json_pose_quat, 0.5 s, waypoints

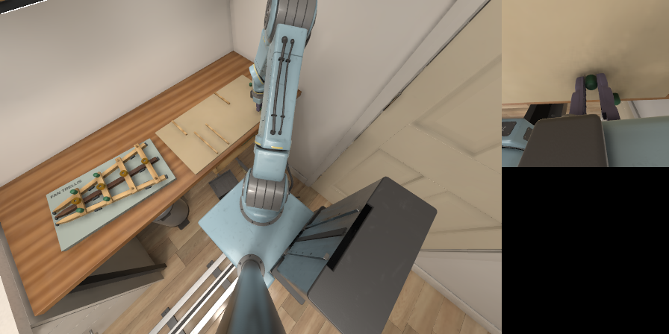R 403 -357 902, 0 0 -100, 15 -99 0, 16. Base. Camera -17 140 1546, 30 -32 -90, -72 -69 0
{"arm": {"position": [0.403, -0.357, 0.902], "rotation": [0.002, 0.997, 0.078, -0.001], "gripper": 0.016}, "base": [0.000, 0.000, 0.000]}

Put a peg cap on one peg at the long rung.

{"arm": {"position": [0.412, -0.330, 0.963], "gripper": 0.000}}
